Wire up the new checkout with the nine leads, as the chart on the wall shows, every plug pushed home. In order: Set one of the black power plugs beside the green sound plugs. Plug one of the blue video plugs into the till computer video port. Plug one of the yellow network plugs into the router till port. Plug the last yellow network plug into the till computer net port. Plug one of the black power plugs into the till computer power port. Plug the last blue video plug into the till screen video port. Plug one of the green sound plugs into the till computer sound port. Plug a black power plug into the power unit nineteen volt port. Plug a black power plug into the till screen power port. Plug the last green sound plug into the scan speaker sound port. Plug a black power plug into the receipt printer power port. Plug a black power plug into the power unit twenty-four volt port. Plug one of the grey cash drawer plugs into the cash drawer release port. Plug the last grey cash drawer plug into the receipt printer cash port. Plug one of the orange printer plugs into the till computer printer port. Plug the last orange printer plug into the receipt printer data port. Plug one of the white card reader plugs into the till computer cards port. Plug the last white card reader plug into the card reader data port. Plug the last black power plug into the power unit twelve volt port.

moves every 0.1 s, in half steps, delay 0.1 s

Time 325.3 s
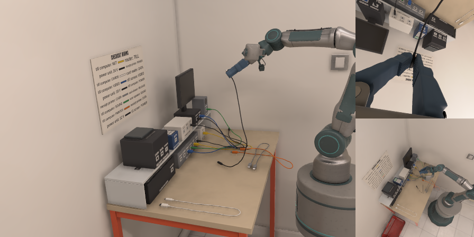C518 R561587632421561501493493400008e682551567

R548592447491460475500
R541592438492458473500
R538592432493456471500
R534594430496454470500
R536592431499452470500
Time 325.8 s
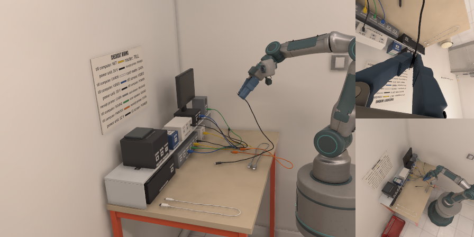C518 R571609618439575473524486404008e677549571

R532592431500452468500
R527592430501452469500
R520592431503452470500
R516590431506454469500
R511588431508454470500
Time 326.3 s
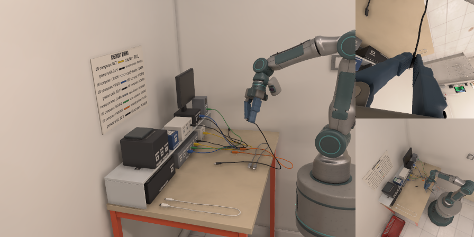C518 R577636598481588456559475424008e667547582

R508588431509454471500
R507588433511454472500
R506588435514454476500
R505590434518458487500
R503592433525464500500
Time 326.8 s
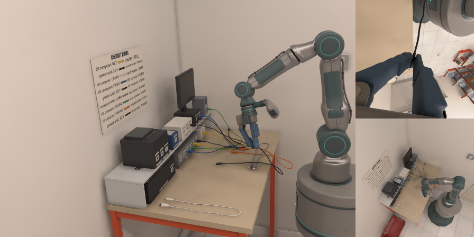C518 R578658583516592465577466447008e645548588

R504594431530470512500
R499594431532474520500
R496586429527480522500
R492572427521486521500
R487552424512492516500
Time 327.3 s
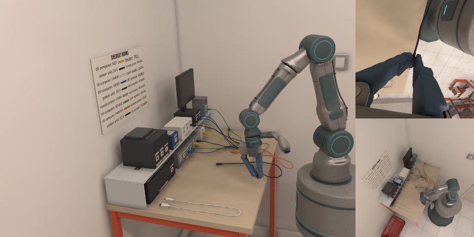C518 R577682564511599494592488462008e635551579

R483534424504496509500
R483522429
R485516437
R490510453
R493504471
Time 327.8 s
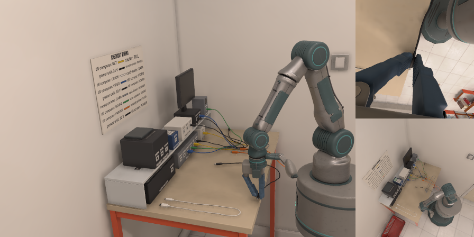C518 R573691546506600499593494464008e626555570

R496500486
R500498496499500502500
hold
hold
hold
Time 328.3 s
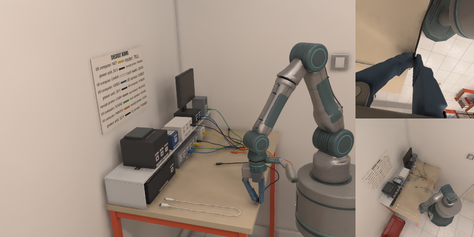C518 R572692543505600499593495464008e625555569

hold
R503496504
R502496505
hold
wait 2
R503502499
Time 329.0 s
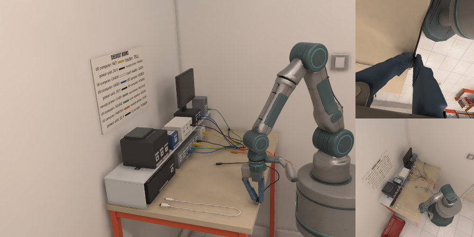C518 R572692543505600499593495464008e626555570

R503508499
R503514499
R500516500
R500514500
R499508502
